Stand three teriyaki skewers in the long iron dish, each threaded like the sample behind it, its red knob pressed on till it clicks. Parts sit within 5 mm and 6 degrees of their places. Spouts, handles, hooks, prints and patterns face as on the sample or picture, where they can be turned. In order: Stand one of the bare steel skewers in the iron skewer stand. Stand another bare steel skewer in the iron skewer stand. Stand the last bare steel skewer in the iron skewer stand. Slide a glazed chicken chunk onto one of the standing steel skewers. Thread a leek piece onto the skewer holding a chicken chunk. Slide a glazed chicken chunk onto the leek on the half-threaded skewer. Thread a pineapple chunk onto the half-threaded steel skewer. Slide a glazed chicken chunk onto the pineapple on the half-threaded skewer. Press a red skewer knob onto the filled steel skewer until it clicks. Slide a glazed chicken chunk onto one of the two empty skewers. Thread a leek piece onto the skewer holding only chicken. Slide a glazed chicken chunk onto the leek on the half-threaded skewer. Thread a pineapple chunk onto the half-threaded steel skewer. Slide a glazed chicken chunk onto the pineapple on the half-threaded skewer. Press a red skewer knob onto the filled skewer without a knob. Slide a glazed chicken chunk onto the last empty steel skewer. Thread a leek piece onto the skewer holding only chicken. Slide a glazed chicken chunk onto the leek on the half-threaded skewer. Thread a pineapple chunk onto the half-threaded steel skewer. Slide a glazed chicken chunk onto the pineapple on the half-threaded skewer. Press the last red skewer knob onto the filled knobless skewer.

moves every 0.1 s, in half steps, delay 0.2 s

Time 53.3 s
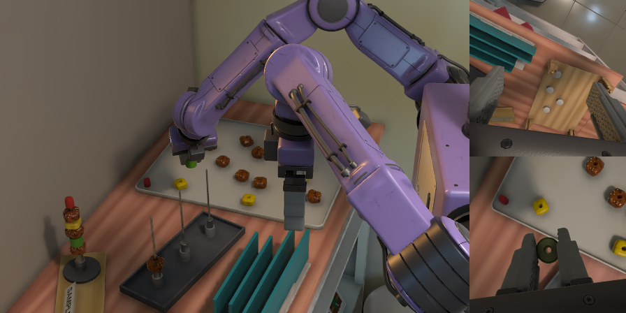C534 R465734599483584552595500532024e540635582 L516673477500600500490500401094e550637402

R467444373498450500500
R467450371498450500500
R467456369498452500500
R467466367500452500500
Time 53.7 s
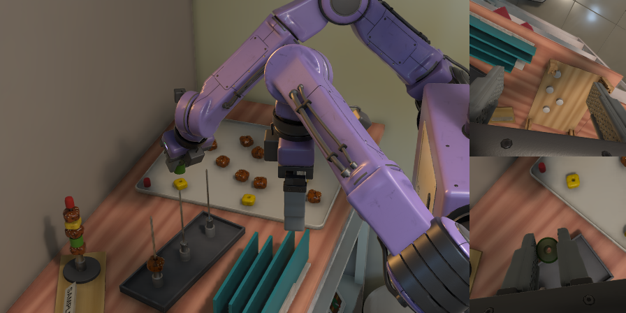C534 R460725582471584546585500553024e542632579 L516673477500600500490500401094e550637402

R465474365500452500500
R467486365500452500500e481518471
R469494371500454500500
R472500391500462500500
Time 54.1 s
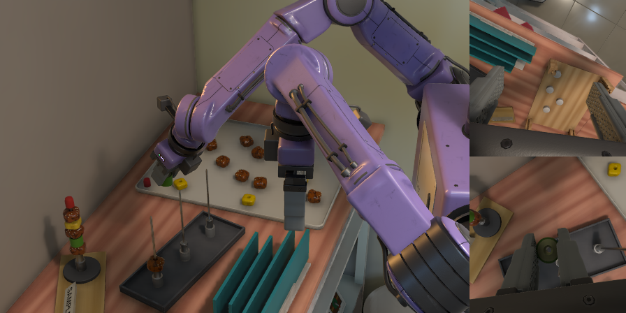C534 R455719561460584537568500574024e542632574 L516673477500600500490500401094e550637402

R479504415498470500500
R486502445498480502500
hold
hold
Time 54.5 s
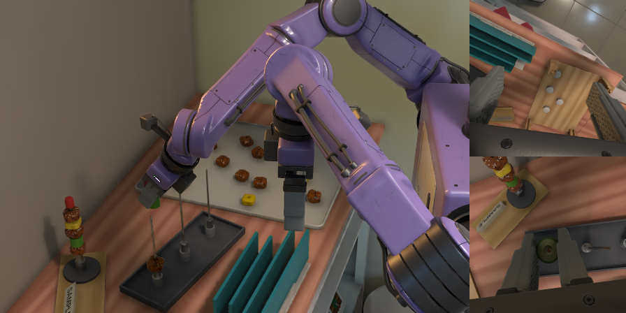C534 R450719541453584527548499587024e538636569 L516673477500600500490500401094e550637402

hold
hold
hold
R500508502
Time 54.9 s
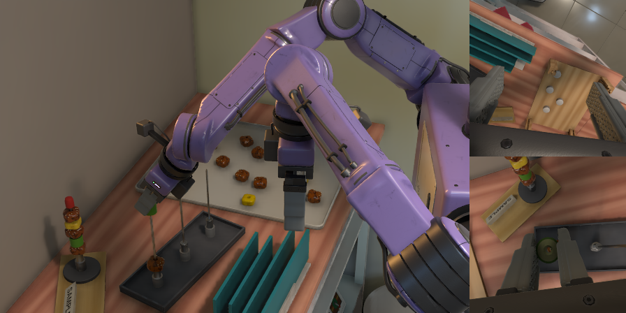C534 R449719539451584525545500589024e538636569 L516673477500600500490500401094e550637402

R502516502
R502524502
R502530500
R500542500
R500558500
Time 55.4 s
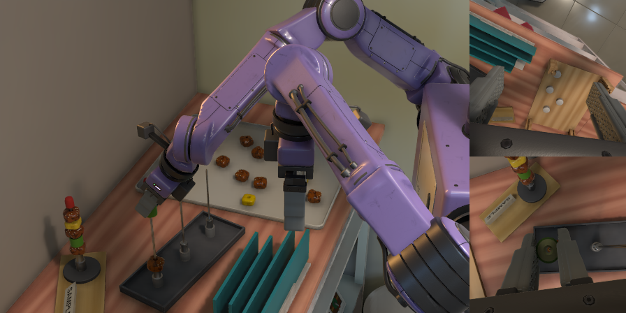C534 R450721539451584525546500589024e537637569 L516673477500600500490500401094e550637402

R500580500
R500602500500500498500e471546481
R500612500e469552481
R500610502e469554481
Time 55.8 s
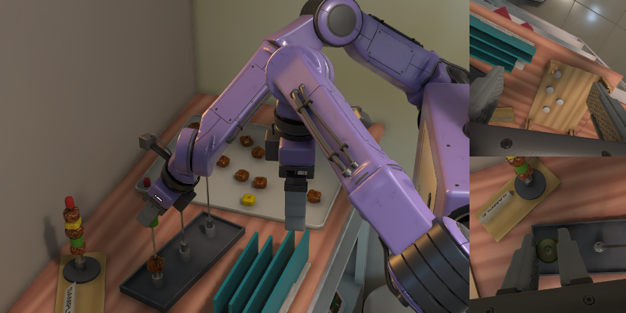C534 R450727539451583525546500589024e536640567 L517673477500600500490500401094e550637402

R500594502
R500576502
R500550500
hold
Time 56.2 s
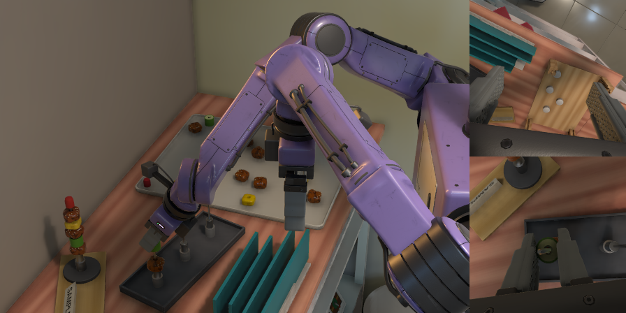C534 R450743539451584525546500589024e531647564 L516673477500600500490500401094e550637402

R500516500
hold
hold
R500506500500500500519
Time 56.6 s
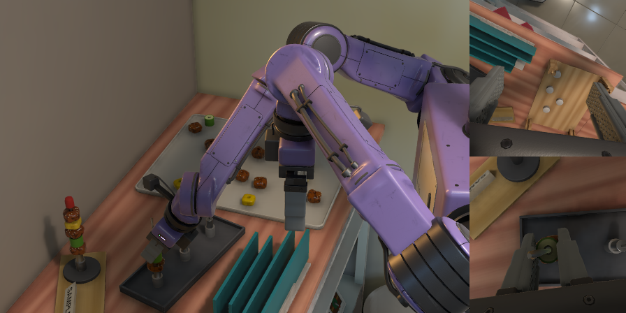C534 R450749539451584525546500589024e530650562 L517673477500600500490500401094e550637402

hold
hold
hold
R504496500
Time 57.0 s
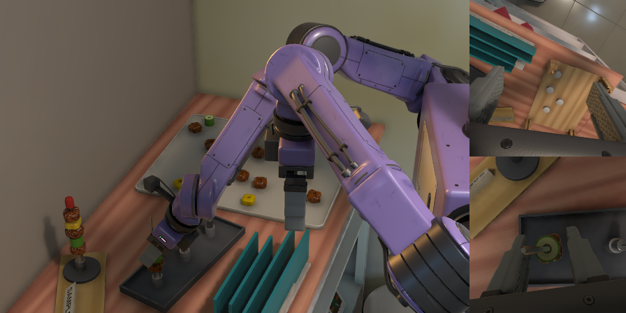C534 R450750539451584525545500589043e530650562 L516673477500600500490500401094e550637402

R514486495
R529474487500502500500
R553454476500508500500
R577440475500516500500
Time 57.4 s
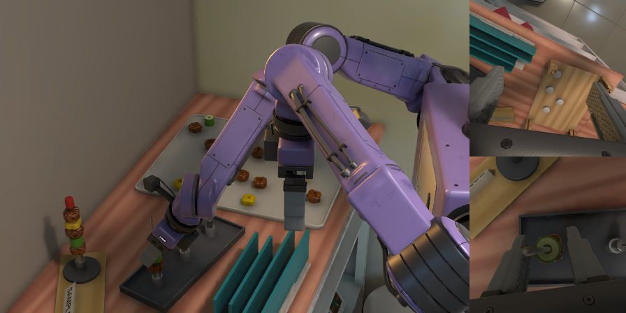C534 R450749539451584525546500589043e530650562 L516673477500600500490500401094e550637402

R600438498500526498500
R613446534500534498500e562420500
R609468576500538498500e557430514
R598490610500542500500e549442524
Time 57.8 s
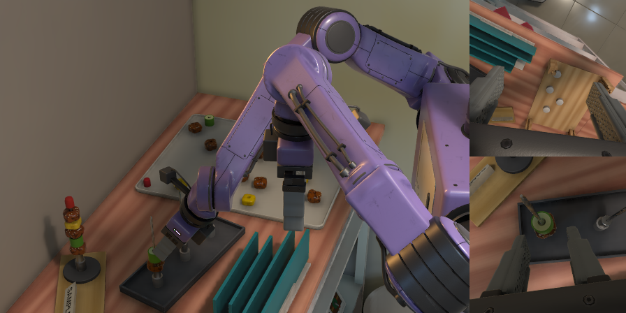C534 R460741536453584528551500586043e536640559 L516673477500600500490500401094e550637402

R585508629500542498500
R577518639500544498500
R570524643502544498500
R566528645502544498500
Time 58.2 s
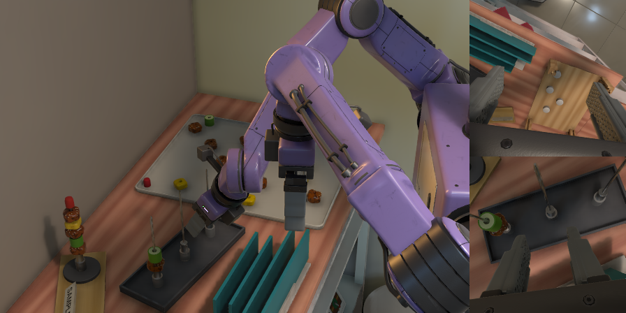C534 R476738549460584537568501573043e545630562 L516673477500600500490500401094e550637402

R564530645502544500500
R560530646500544500500e501496534
R560532646500542500500e497502538
R560534644500542498500e490506542
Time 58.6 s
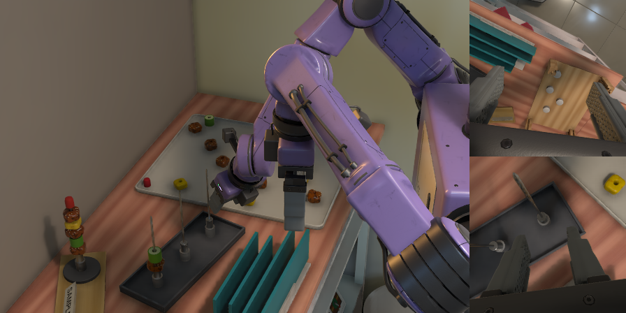C534 R486742571470584545583500556043e547627566 L516673477500600500490500401094e550637402

R560536642500542498500e486512539
R558536640502542500500e482516541
R557540636502542500500e478522543
R551542628502540500500
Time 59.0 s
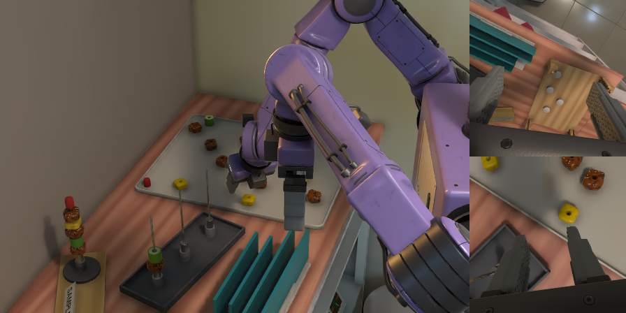C534 R496747594481584551594500535043e547627572 L516673477500600500490500401094e550637402

R538546606500534500500
R525548577500526500500
R514536545
R507522520502508500500
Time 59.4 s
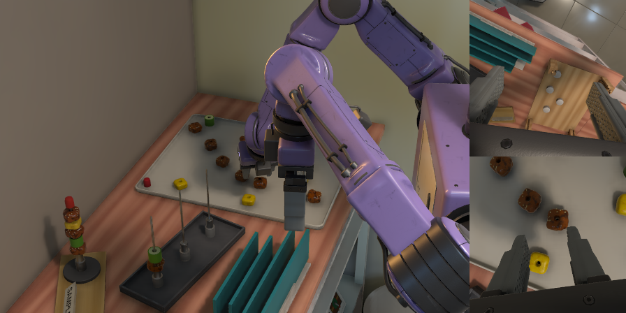C534 R504754615492584554599500514043e543631579 L516673477500600500490500401094e550637402

hold
hold
hold
hold
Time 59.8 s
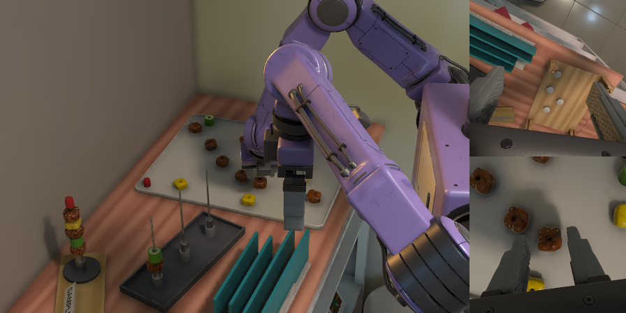C534 R505758620496584554600500507043e540635580 L516673477500600500490500401094e550637402

R500518508
R499536514
R499548516
R497546514
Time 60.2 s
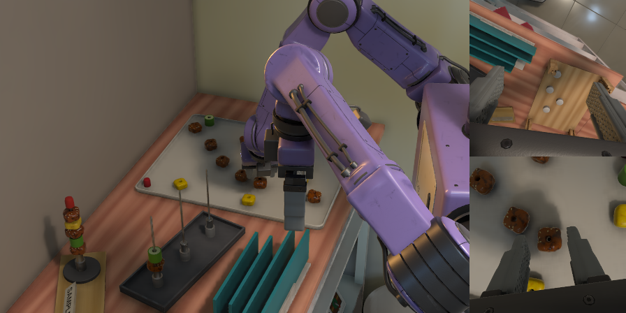C534 R505759621496584555600500507043e539636580 L516673477500600500490500401094e550637402

R498532510
hold
hold
hold
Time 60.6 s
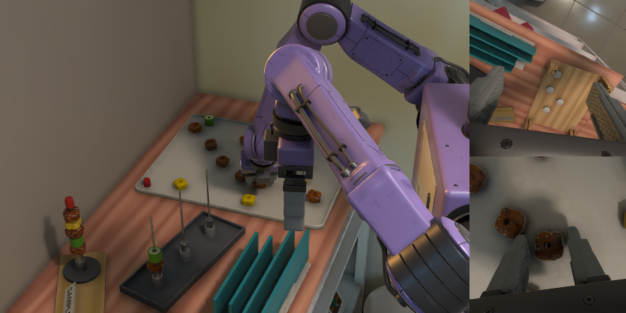C534 R505766623496584555600500507043e535641579 L516673477500600500490500401094e550637402

hold
hold
R500500500498500500488
hold
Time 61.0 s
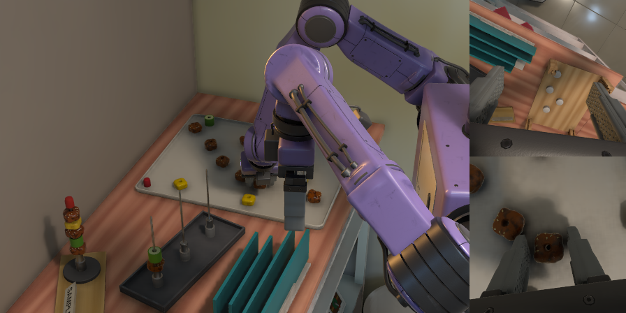C534 R505766623496584555600500507043e534642579 L516673477500600500490500401094e550637402

hold
hold
R500498500500500500496
R500482498
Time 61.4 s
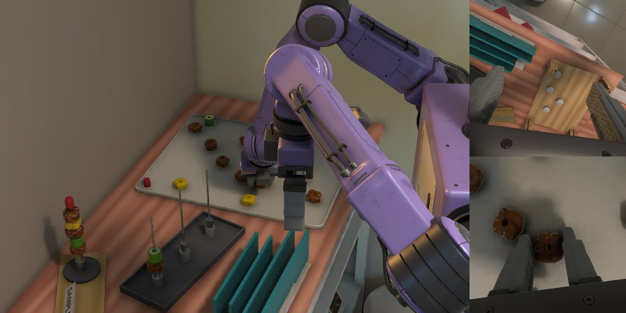C534 R505766623496584554600500507034e534642580 L516673477500600500490500401094e550637402

R498460498500498500500
R492430490500490500500
R485406477500480500500e564428513
R476388461502472500500e580418511
R466378447502468500500e588420511
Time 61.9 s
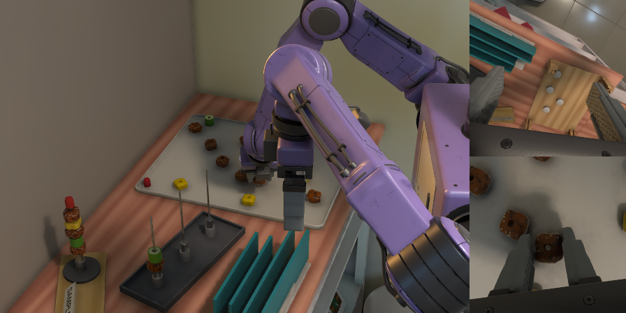C534 R505762623495584554600500508034e537638580 L516673477500600500490500401094e550637402

R458376436500466500500
R453376430500464498500
R447384422500464498500
R441392414500464500500
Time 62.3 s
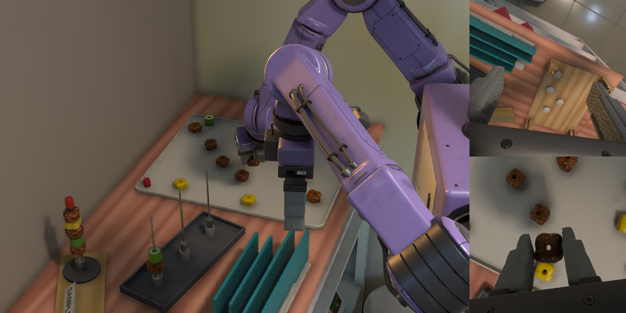C534 R500743616486584553597500524034e550625582 L516673477500600500490500401094e550637402

R436406403500464500500
R430420393500462500500
R426438385500462500500
R421454379500462500500e480508487
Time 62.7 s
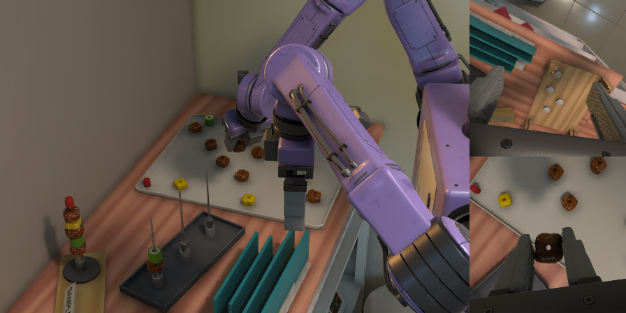C534 R491726602477584549590500543034e561619583 L516673477500600500490500401094e550637402

R419472375500464500500
R417484373498464500500
R417496371498464500500
R415502371498462502500
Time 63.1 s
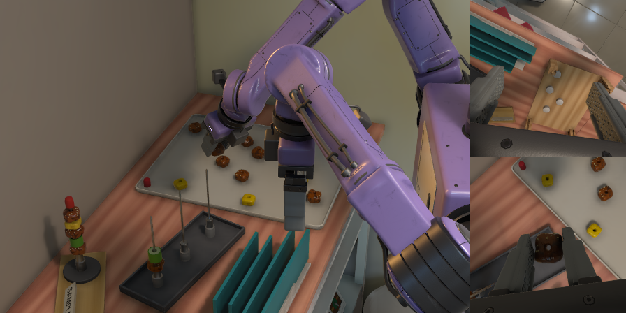C534 R478717582467584543578499562034e557620580 L516673477500600500490500401094e550637402

R417506369498462502500
R417508369498462502500
R419510373500464502500
R425512381500466502500e443554466
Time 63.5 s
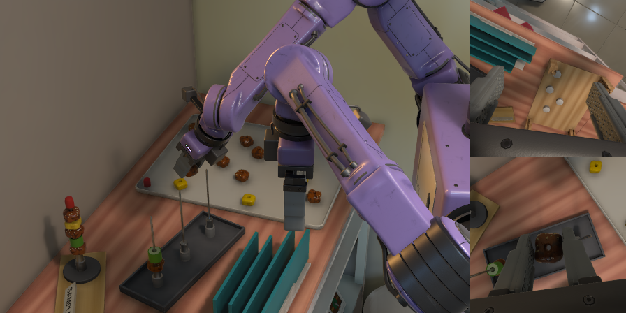C534 R464717561459584535564499576034e548626573 L516673477500600500490500401094e550637402

R436510399500472502500e451550472
R451508422498478500500e463542479
R468506453498486500500
hold
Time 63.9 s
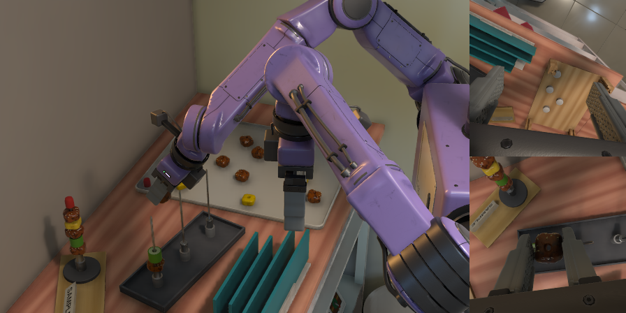C534 R454718545454584529552499586034e542632569 L516673477500600500490500401094e550637402

R494500492
hold
hold
R500500500
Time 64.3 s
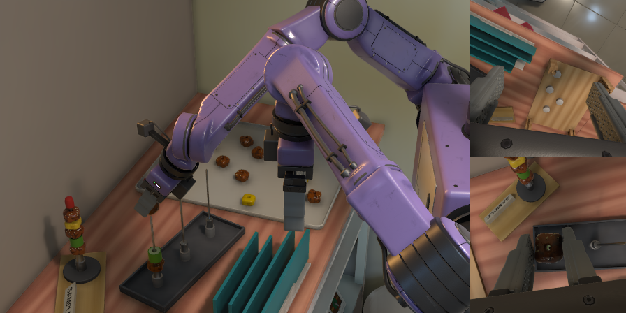C534 R450719539452584525546500589034e539636567 L516673477500600500490500401094e550637402

R500502500
R500510500
R500518500
R502526500
R500532500500498502500
R500548500
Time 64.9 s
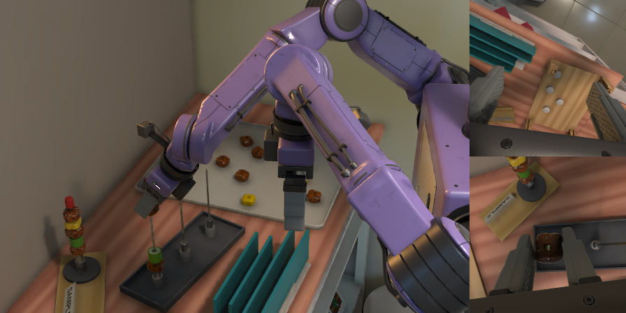C534 R450720538452584525546500589034e538636566 L516673477500600500490500401094e550637402

R500566500
R502590500
R502604500500500498500
R500600502
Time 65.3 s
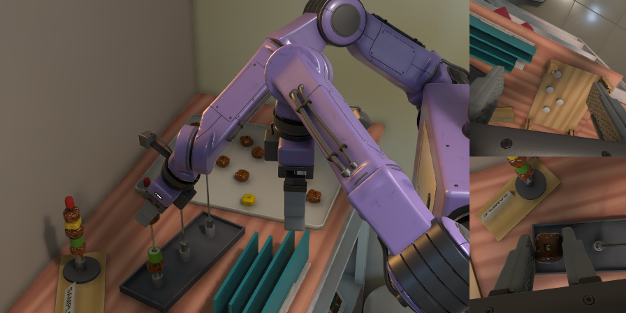C534 R450726538451584525546501589034e537638565 L517673477500600500490500401094e550637402

R500586500e475542485
R500558500
hold
hold
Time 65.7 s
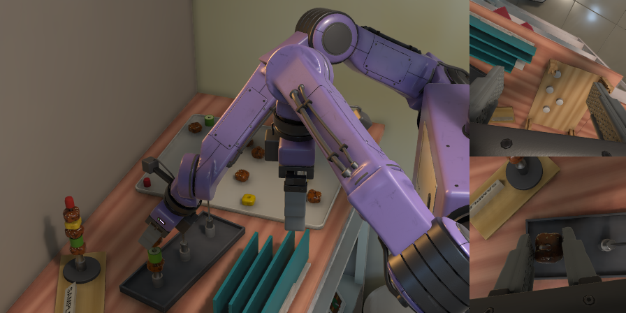C534 R450740538451584525546500589034e533644561 L516673477500600500490500401094e550637402

hold
hold
hold
R500506502500500498519
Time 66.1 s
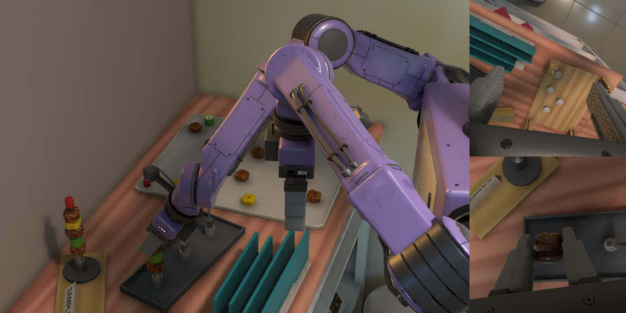C534 R450743538451584525546500589034e532646561 L517673477500600500490500401094e550637402

hold
R498504502500500500500
R500500500
R504498498
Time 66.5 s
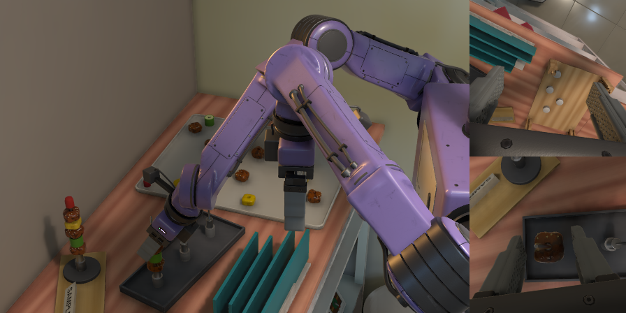C534 R450744538452584525546500589053e532646561 L516673477500600500490500401094e550637402

R516492493
R533482483500502500500
R559470470500508500500e528460489
R585460465500516500500e536452489
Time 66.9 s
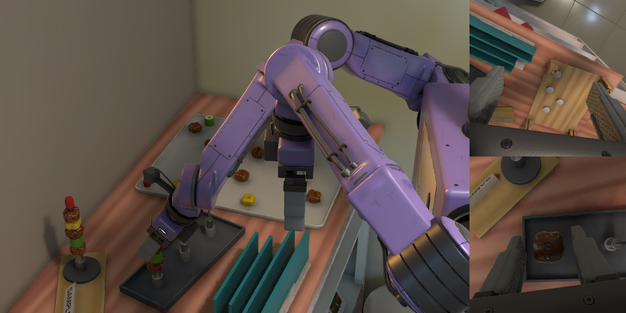C534 R451744538451584525546500589053e533645560 L516673477500600500490500401094e550637402

R602462496500528500500e544442496
R608470542500538500500
R605482586500544500500
R600492614500548498500
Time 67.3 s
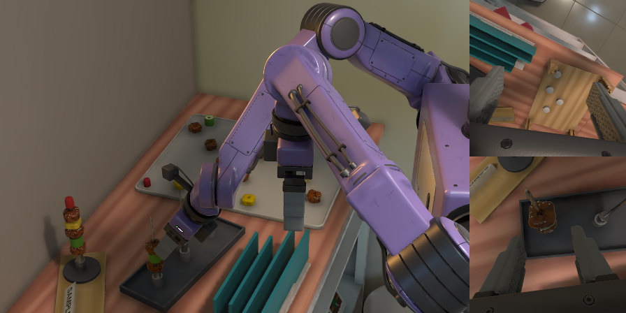C534 R464738535454584529554500584053e540636559 L516673477500600500490500401094e550637402

R593498628500548498500
R591502634500550498500
R587504638500550498500
R583510639500550498500e529474531
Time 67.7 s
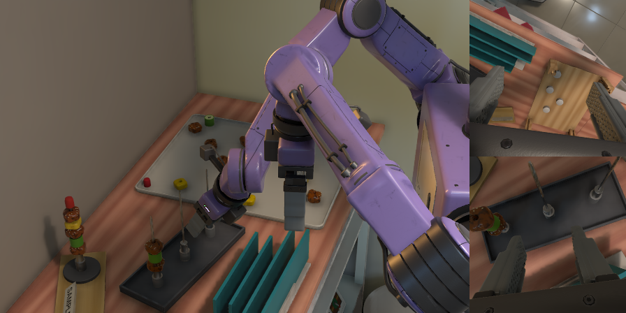C534 R477737549461584538570501571053e546629561 L516673477500600500490500401094e550637402

R576518641500550498500e517484533
R568528643502548500500e503494532
R553542640502548500500
R539556638502548500500
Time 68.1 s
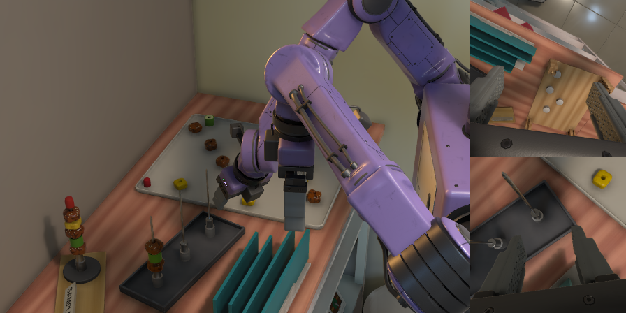C534 R492738573474584547588500547053e551624566 L516673477500600500490500401094e550637402

R523570629500546498500
R513578619500544498500e439556520
R506578592500538500500e439560514
R503570566502530500500
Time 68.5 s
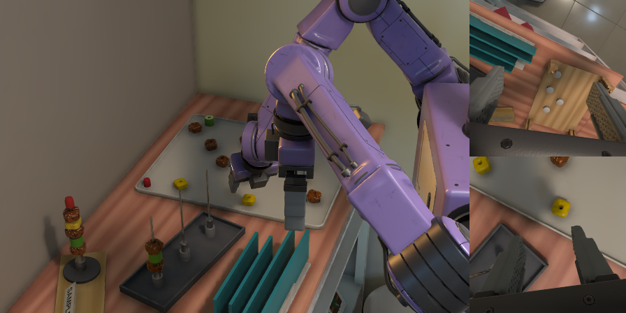C534 R498747594487584553597500523053e544629571 L516673477500600500490500401094e550637402

R502548538502518500500
hold
hold
hold
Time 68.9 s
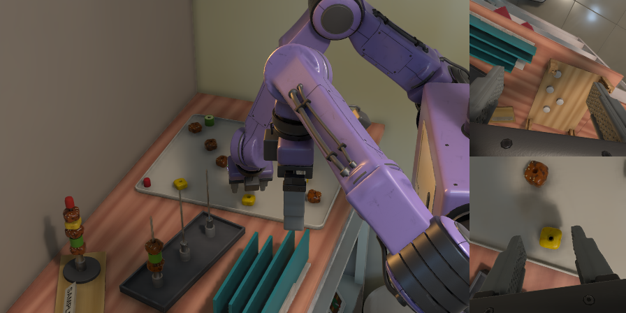C534 R498757604496584554600500508053e538636572 L516673477500600500490500401094e550637402

hold
hold
R500518506500502500492
R500536510
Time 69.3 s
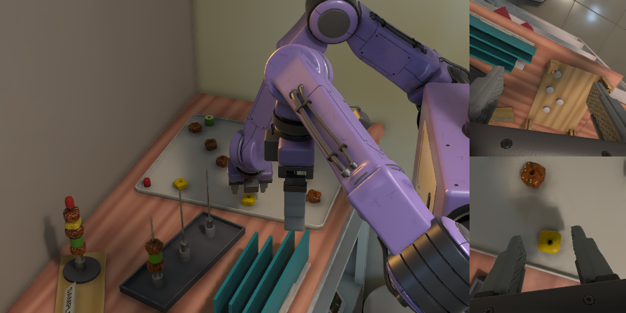C534 R498758605496584554600500507053e537637572 L516673477500600500490500401094e550637402

R499548514
R499546514
R498532510
hold
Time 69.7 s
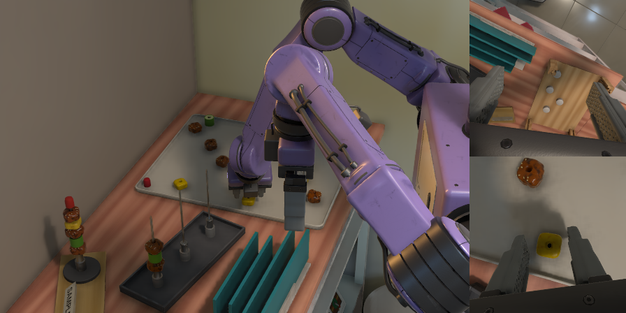C534 R498764607497584554600500506045e534642571 L516673477500600500490500401094e550637402

hold
hold
hold
hold
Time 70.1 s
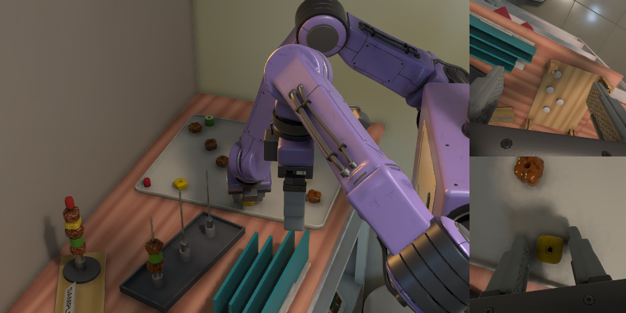C534 R498766608497584554600500506045e533643571 L516673477500600500490500401094e550637402

R502500500500500500483
hold
hold
R500500500
R500496500500500500496
